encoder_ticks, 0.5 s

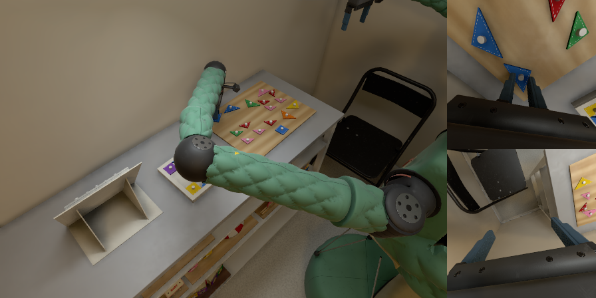R joints 120 56 -92 103 -68 108 -129, 698 -325 307, 0 0 -100, 0 100 0, 110. L joints 116 48 -118 97 105 -80 89, 817 311 40, 0 0 -100, -71 70 1, 24. Torso joints 456. Camera 5 847 912, 54 -38 -75, -58 -81 -1
3412,2680,1004,3220,1274,3276,577,110,3362,2596,703,3155,3246,1142,3059,24,456

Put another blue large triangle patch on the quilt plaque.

3412,2680,1004,3220,1274,3276,577,110,3351,2597,702,3158,3236,1152,3063,24,456
